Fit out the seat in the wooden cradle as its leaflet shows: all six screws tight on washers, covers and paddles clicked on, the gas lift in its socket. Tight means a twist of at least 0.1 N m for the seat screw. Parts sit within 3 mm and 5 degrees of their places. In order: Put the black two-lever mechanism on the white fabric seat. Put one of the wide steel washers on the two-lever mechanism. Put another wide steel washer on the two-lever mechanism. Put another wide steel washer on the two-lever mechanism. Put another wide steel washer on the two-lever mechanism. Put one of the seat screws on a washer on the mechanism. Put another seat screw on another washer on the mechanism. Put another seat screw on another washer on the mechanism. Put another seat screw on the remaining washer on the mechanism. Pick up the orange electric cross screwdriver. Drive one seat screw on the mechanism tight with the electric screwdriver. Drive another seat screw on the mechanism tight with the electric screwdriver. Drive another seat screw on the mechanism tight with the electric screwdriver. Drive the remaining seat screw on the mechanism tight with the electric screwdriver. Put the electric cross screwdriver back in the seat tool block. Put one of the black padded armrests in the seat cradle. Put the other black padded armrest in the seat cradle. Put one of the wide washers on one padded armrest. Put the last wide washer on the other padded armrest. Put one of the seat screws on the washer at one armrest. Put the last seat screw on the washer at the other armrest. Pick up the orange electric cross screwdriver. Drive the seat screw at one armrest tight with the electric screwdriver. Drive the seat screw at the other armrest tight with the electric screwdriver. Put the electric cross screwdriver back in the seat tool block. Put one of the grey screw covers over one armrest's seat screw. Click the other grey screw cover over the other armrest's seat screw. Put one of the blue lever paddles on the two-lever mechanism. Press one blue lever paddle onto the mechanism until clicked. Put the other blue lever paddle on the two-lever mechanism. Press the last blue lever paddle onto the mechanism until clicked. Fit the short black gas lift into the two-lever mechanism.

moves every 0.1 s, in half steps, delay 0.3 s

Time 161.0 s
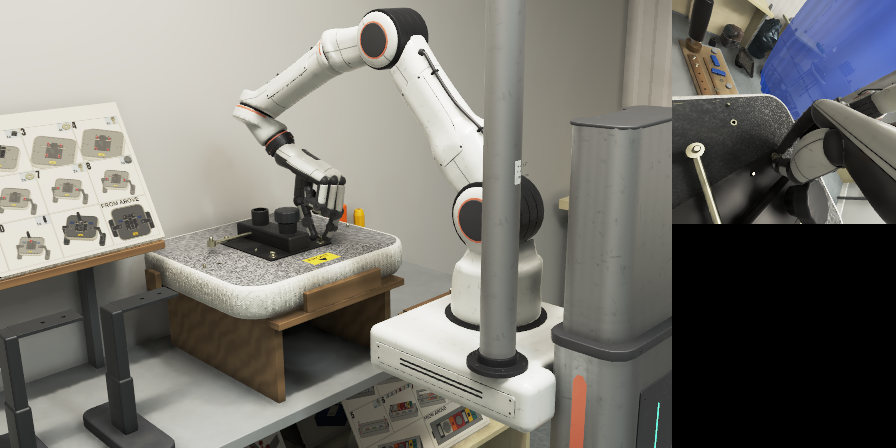C517 R488629654497598482597498474001t521550677i523581678m509563595r486559584l470557576e525528601

Rt500499500r500497504l500498505
Rm500500503r500497505l501499506
Rm500500503r500498504l501499505
R503488500m500500503r500500503
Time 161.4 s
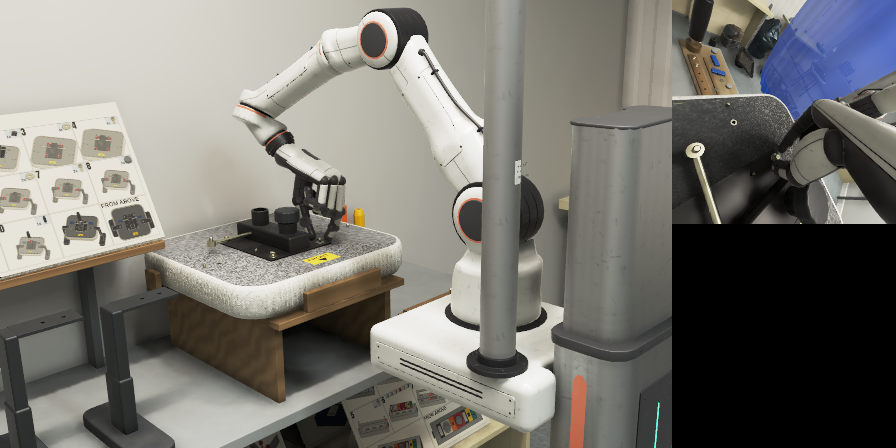C517 R488629654497598482597498474006t521546677i522585678m509563596r486558586l469557578e525528601

R504474498m500500503r500500503l500500502
R506450495m500500503r500501502
R509432491m500500503r500501502
R510422490
